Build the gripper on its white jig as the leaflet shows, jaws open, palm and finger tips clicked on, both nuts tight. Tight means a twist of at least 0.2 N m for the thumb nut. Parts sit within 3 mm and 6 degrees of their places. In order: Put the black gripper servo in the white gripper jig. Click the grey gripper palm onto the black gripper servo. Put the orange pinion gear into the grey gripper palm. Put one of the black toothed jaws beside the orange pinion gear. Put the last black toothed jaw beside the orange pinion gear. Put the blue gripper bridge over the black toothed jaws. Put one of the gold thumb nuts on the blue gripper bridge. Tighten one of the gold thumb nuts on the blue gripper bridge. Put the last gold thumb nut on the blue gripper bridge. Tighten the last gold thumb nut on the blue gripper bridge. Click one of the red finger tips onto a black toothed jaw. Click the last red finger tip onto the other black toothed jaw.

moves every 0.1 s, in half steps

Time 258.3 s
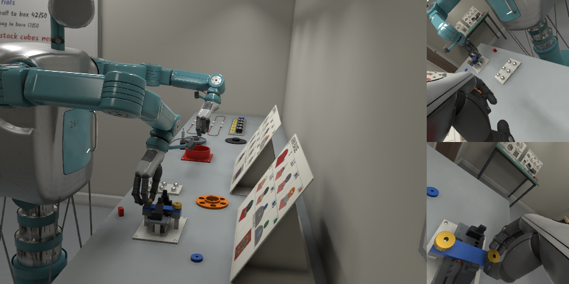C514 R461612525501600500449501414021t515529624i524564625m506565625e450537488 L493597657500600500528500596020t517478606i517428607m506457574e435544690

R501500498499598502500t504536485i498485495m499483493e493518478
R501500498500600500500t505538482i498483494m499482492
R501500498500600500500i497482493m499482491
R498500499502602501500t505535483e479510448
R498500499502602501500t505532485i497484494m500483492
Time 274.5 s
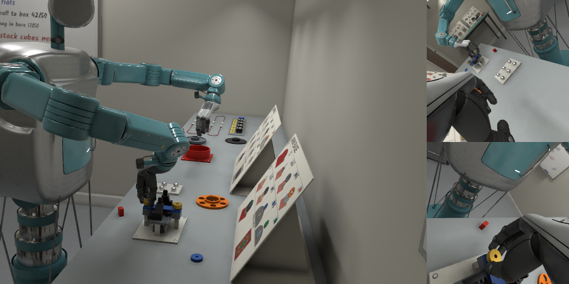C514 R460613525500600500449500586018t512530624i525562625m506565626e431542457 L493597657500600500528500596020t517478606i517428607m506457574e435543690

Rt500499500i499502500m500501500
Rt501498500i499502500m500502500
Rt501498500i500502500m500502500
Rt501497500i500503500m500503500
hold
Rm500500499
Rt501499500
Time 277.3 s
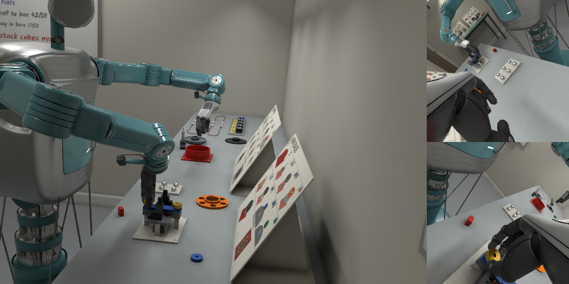C514 R461613525500600500488500599015t513532623i525562625m505562624e424540450 L493597657500600500528500596020t517478606i517428607m506457574e435543690

R499498502500520500500t506529488i496486495m501487495
R500500500500520500500t507528488i497486495
R500500500500520500500t508527489i497487495
R500500500500520500500t508525490i497488495m499487494e493490495
R500500500500518500500t509524491i497489496
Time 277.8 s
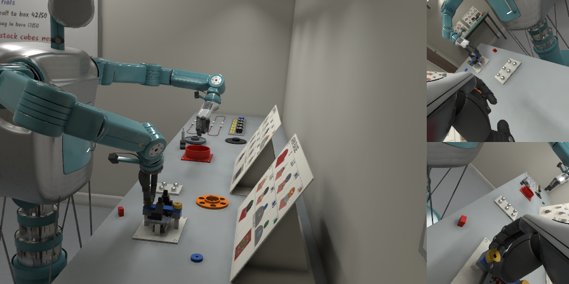C514 R461613525500600500506500600016t511531623i524562625m507564625e421538449 L493597657500600500528500596020t517478606i517428607m506457574e435543690

R502500501500520500500
R503500499500520500500t511526490i498488496
R501500498500520500500t511528489m499486494
R501500498500520500500t512529488i497487495m498485493e496486499
R500500500500520500500t512529488i496486495
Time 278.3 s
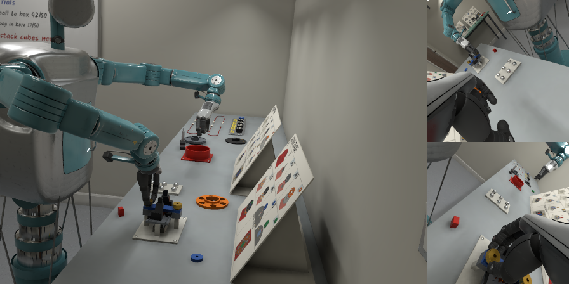C514 R461613525500600500523500597016t510532623i525562625m506563625e420536447 L493597657500600500528500596020t517478606i517428607m506457574e435543690

R500500500500518500500t513529488
Ri497483494m500490496
hold
hold
hold
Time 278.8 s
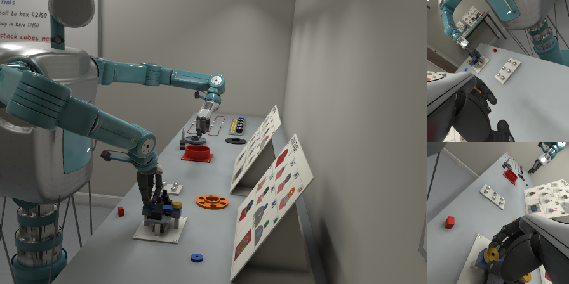C514 R461613525500600500531500595014t512533623i525564625m505559623e419535447 L494597657500600500528500596020t517478606i517428607m506457574e436543690

Rt508517494i497490497m500495498
Rt501503500i499498500m500499500
Rt500499500i500501500m500502500
Rt500498500m500502500
Ri500502500m500502500
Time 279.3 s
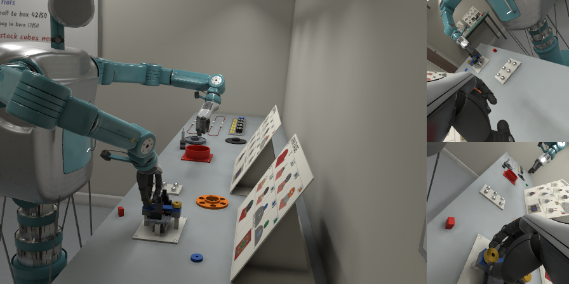C514 R461613525500600500531500595019t511530624i525565626m505562624e419535447 L494597657500600500528500596020t517478606i517428607m506457574e435543690

Rt501498500i500502500m500502500
Rt501497500i500504500m500504500
Rt501497500i500501500
hold
Rt501498500
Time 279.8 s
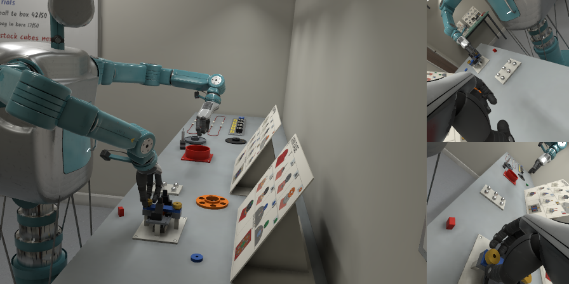C514 R461613525500600500531500595025t512526624i525568626m505566624e419535447 L493597657500600500528500596020t517478606i517428607m506457574e435543690

R502500501498490499500t502499501i499500500m501501501
R502498501498462499500m501502501e509524505
R500498500500438500500t502500501
R500498500502426501500
R502498501502422501500t501500500
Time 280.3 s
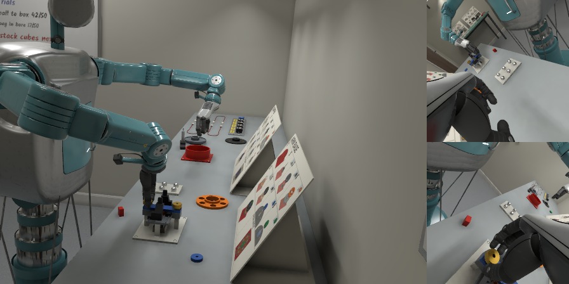C514 R461612525500600500485500599027t514525625i524568626m506568625e423540450 L493597657500600500528500596020t517478606i517428607m506457574e435543690

R501502503500420500500
R500504500500428500500e548508545
R500502500500456500500
hold
hold
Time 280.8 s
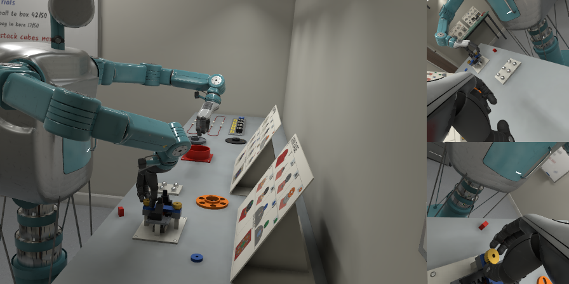C514 R461613525500600500446500584027t515525625i524568626m506568625e431542457 L493597657500600500528500596020t517478606i517428607m506457574e435543690

hold
Rt501504500i499496500m501498501
R498502499t501506500i499494500m501496501
Ri500494500m500495500
Rt500501499i500498499m500499499
R501500498t501515495i499492497m499494497
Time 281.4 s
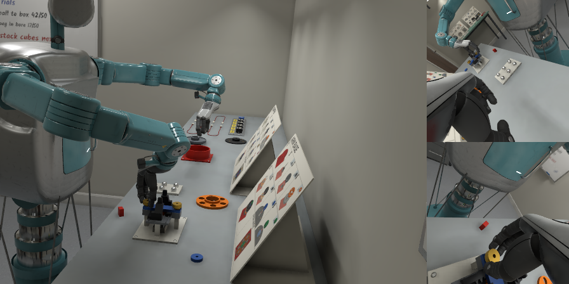C514 R461613525500600500447500585020t515528625i524564626m506564626e431542457 L493597657500600500528500596020t517478606i517428607m506457574e435543690

R501500498500502500500t503529488i498486494m499488494
R500500500500504500500t505538482i497481493m499482492
R500500500500508500500i497481493
R500498500500514500500t505530487i497484494m500485493
R500498500500520500500t505525490i497487495m500488494
